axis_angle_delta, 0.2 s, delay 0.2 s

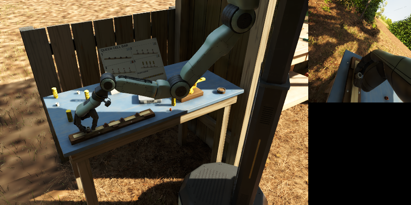R 676 403 890, 0 0 -100, 83 56 0, 23, tips 20 35 148, 32 75 149, 6 79 149, -13 50 71. Base. Camera -4 1171 1641, 33 -78 -53, -93 -38 -2

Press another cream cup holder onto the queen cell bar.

position: -0.1 -0.6 2.0; gripper: 3.5; thumb: 0.0 -0.6 0.0; index: -0.1 0.9 0.0; middle: 0.2 0.6 0.0; ring: 0.0 -0.2 0.8
base: 0.0 0.0 0.0
